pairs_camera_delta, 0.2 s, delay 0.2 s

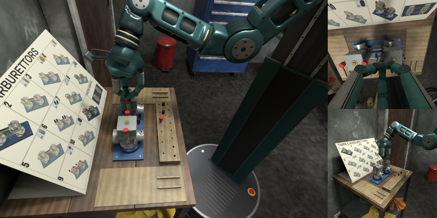R -110 -44 542, -7 69 72, 51 -59 62, 0, tips 0 -6 152, 6 3 151, -5 3 151. Base. Camera 520, 8 -69 -72

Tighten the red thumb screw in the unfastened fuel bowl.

position x=-2 y=+7 z=+6 rotation rx=+2.6 ry=-26.6 rz=-27.2 grip=+16 thumb thumb_x=+0 thumb_y=+17 thumb_z=-10 index index_x=-19 index_y=-11 index_z=-13 middle middle_x=+19 middle_y=-11 middle_z=-13 | base forward=+0 left=+0 turn_left=+0.0
